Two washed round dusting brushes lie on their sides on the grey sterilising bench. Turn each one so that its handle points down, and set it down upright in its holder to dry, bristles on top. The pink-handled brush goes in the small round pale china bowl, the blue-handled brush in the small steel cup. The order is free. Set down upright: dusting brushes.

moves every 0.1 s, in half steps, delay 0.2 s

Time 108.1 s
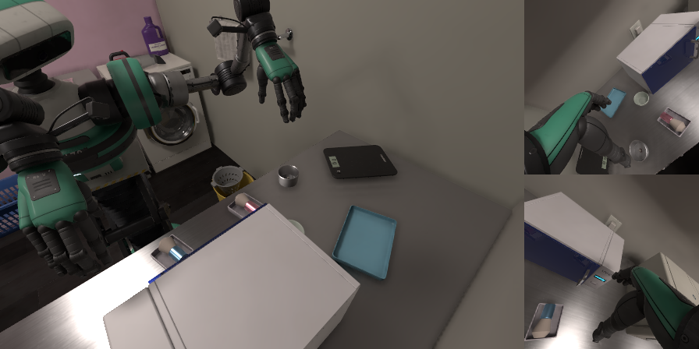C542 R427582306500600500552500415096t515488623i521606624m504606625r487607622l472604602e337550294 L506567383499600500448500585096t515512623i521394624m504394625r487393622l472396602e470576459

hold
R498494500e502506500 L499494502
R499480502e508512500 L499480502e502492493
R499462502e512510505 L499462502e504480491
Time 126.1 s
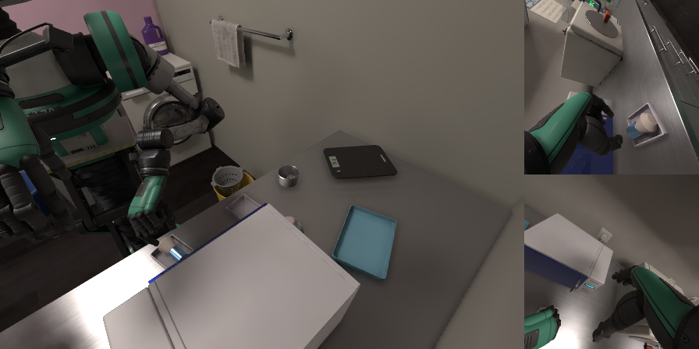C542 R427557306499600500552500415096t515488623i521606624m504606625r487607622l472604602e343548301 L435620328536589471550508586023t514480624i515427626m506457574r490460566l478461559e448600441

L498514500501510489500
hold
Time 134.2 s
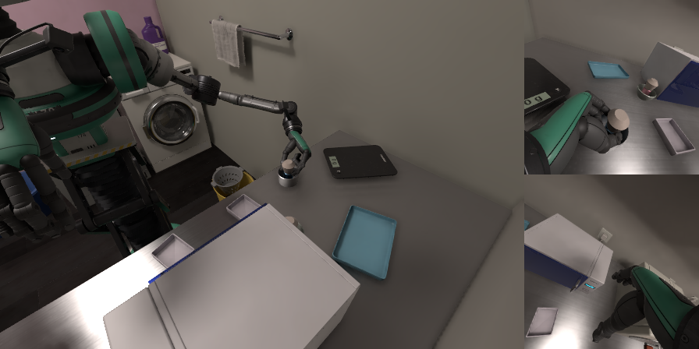C542 R427557306499600500552500415096t515488623i521606624m504606625r487607622l472604602e343548301 L517631395449560438420495560017t515476624i515432625m507455562r490457556l478458551e444588466

Lt500502500i500498500
Lt500503500i500497500
Li500497500m500501502r500501502l500501501
Lt500502500m500501506r500502503l500502504
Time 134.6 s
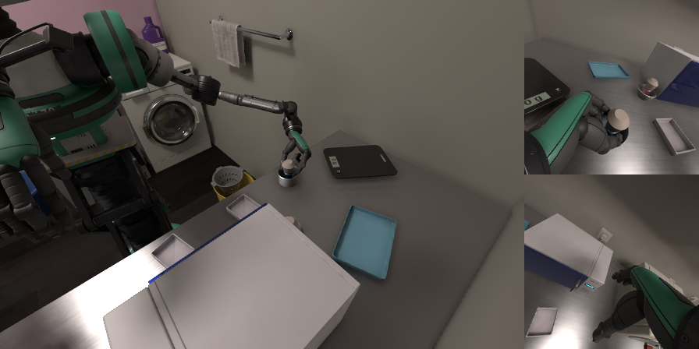C542 R427557306499600500552500415096t515488623i521606624m504606625r487607622l472604602e343548301 L517631395449560438420495560020t515478624i515430625m507455562r490457556l478458551e444588466

Li500498500r500503504l501503504
Lm500500506r500501506l501501505
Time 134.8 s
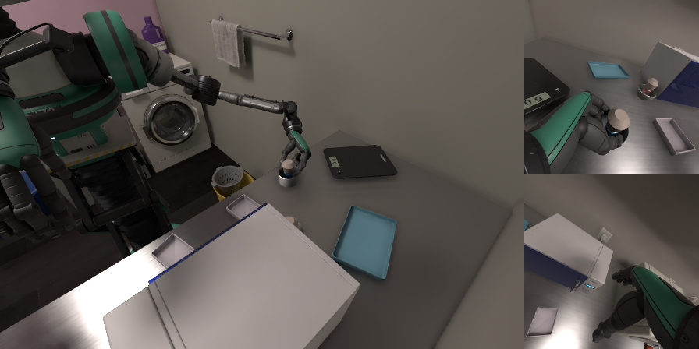C542 R427557306499600500552500415096t515488623i521606624m504606625r487607622l472604602e343548301 L517631395449560438420495560022t515479624i515428625m507456565r490458558l478459552e444588466

L500498502m500500505
L504494507l500500503
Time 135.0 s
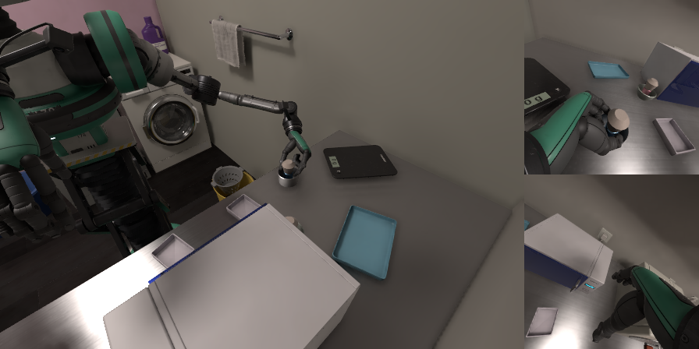C542 R427557306499600500552500415096t515488623i521606624m504606625r487607622l472604602e343548301 L517631395449560438420495560022t515479624i515428625m507456569r490460561l479461555e444588466

L512486514r500500501
L518478522m500500501r500501501
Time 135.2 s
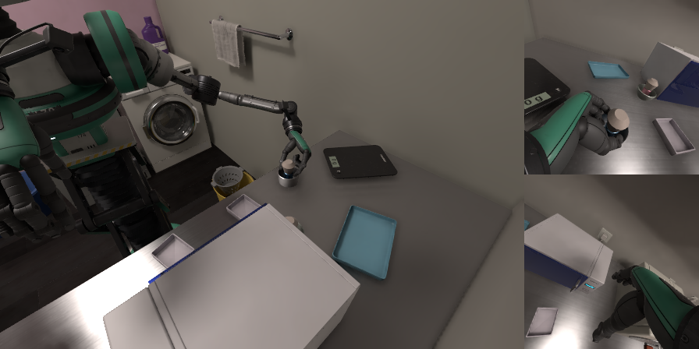C542 R427557306499600500552500415096t515488623i521606624m504606625r487607622l472604602e343548301 L517630396449560438420495560023t515479624i515427625m507457572r490459564l478461558e444588466

L524468531m500500501r500500502l501500501e518478508
L531458540m499500502r500500502
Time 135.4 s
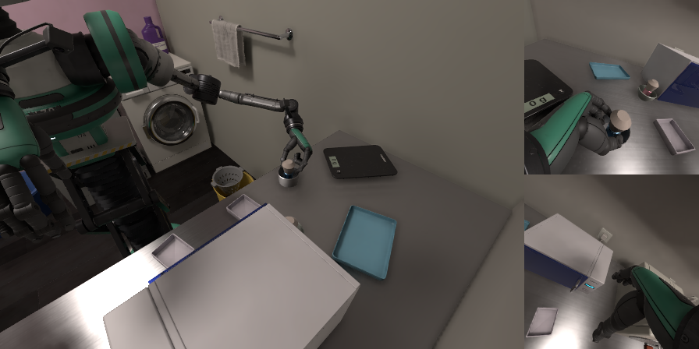C542 R427557306499600500552500415096t515488623i521606624m504606625r487607622l472604602e343548301 L519628398449560438420495560023t515480624i515427625m507457572r490459564l478461558e445587466

L535446543
L535436543m500500501l500500501
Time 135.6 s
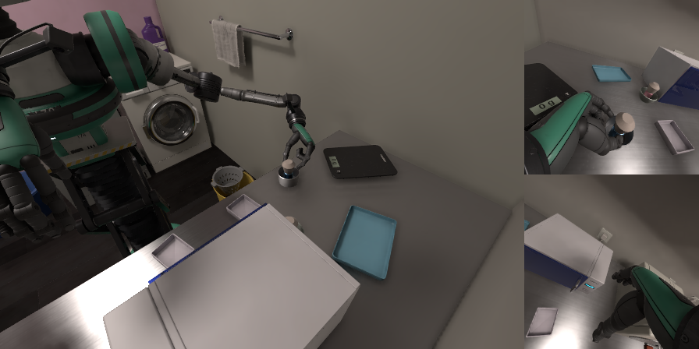C542 R427557306499600500552500415096t515488623i521606624m504606625r487607622l472604602e343548301 L522624402449560438420495560023t515480624i515427625m506457573r490459565l479461559e448584467

L532436537
L524442529
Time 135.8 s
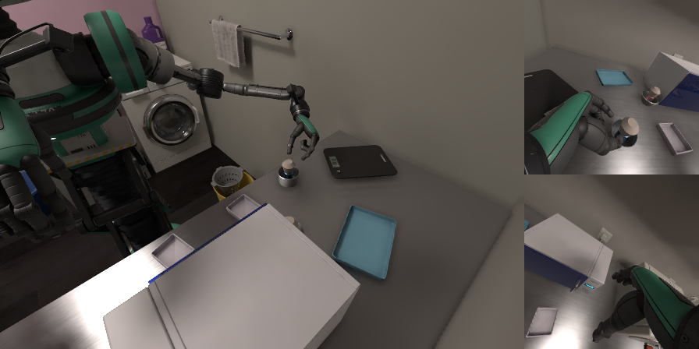C542 R427557306499600500552500415096t515488623i521606624m504606625r487607622l472604602e343548301 L527616407450560438420495560023t515480624i515427625m506457574r490459566l479461559e450581468

L515456519
L509470512
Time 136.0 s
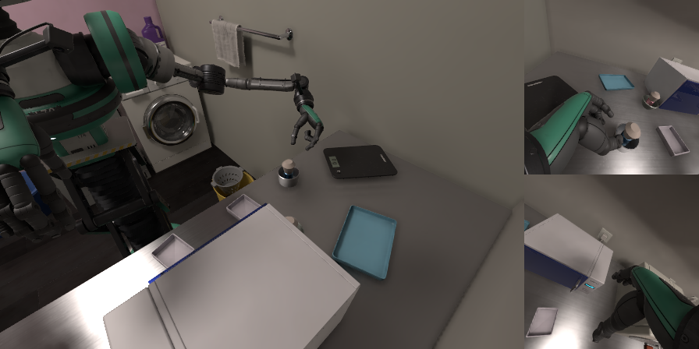C542 R427557306499600500552500415096t515488623i521606624m504606625r487607622l472604602e343548301 L529612410450560438420495560023t515480624i515427625m506457574r490459566l479461560e452578468

L506482507
hold
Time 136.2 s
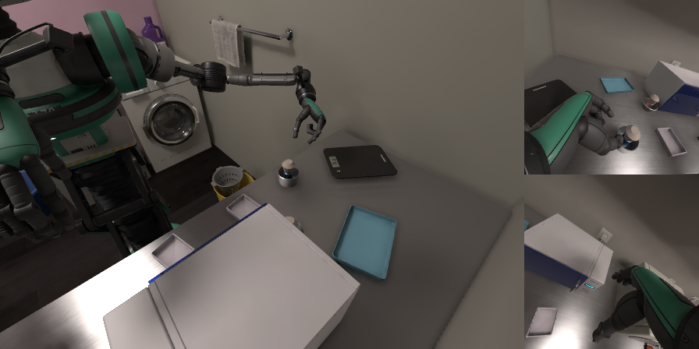C542 R427557306499600500552500415096t515488623i521606624m504606625r487607622l472604602e343548301 L530608411450560438420495560023t515480624i515427625m506457574r490459566l479461560e453577468

hold
hold
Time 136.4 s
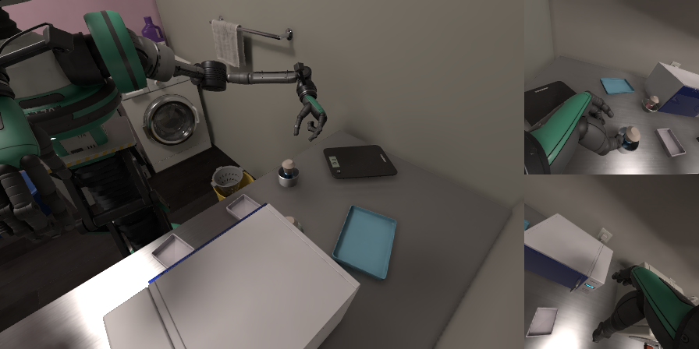C542 R427557306499600500552500415096t515488623i521606624m504606625r487607622l472604602e343548301 L530607411449560438420495560023t515480624i515427625m506457574r490459566l479461560e453576468

hold
hold
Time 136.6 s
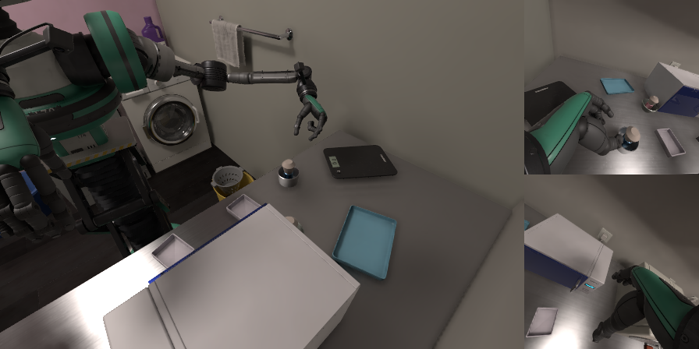C542 R427557306499600500552500415096t515488623i521606624m504606625r487607622l472604602e343548301 L530607411449560438420495560023t515480624i515427625m506457574r490459566l479461560e453576468

hold
hold
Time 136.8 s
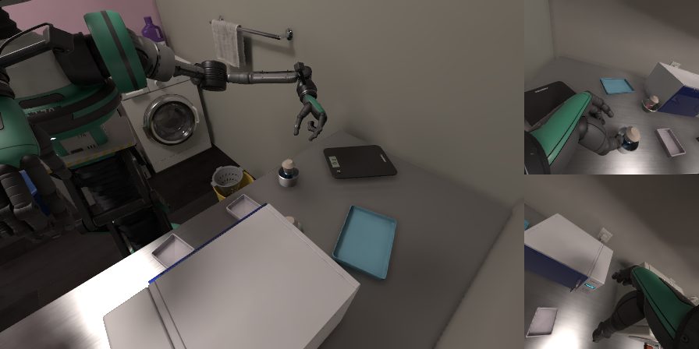C542 R427557306499600500552500415096t515488623i521606624m504606625r487607622l472604602e343548301 L530607411449560438420495560023t515480624i515427625m506457574r490459566l479461560e453576468

hold
hold
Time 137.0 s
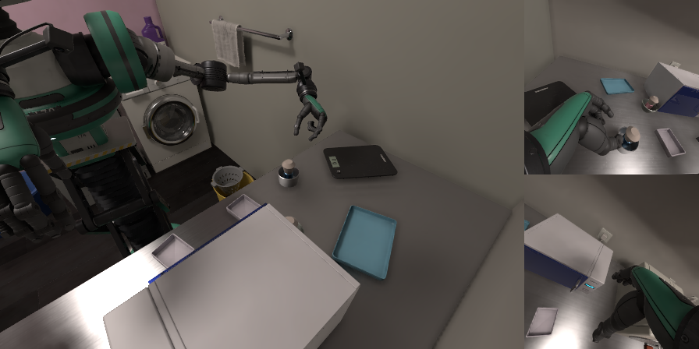C542 R427557306499600500552500415096t515488623i521606624m504606625r487607622l472604602e343548301 L530607411449560438420495560023t515480624i515427625m506457574r490459566l479461560e453577468

hold
hold
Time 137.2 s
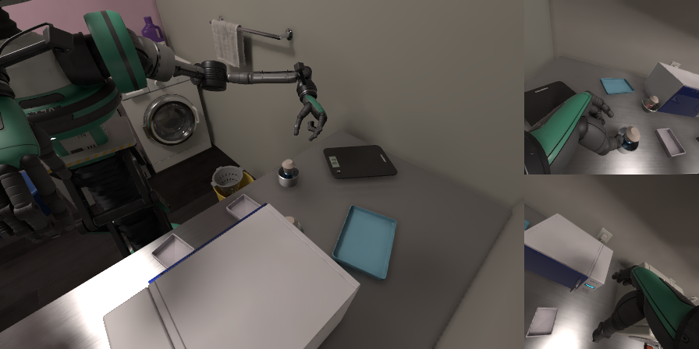C542 R427557306499600500552500415096t515488623i521606624m504606625r487607622l472604602e343548301 L530607411449560438420495560023t515480624i515427625m506457574r490459566l479461560e453577468

done
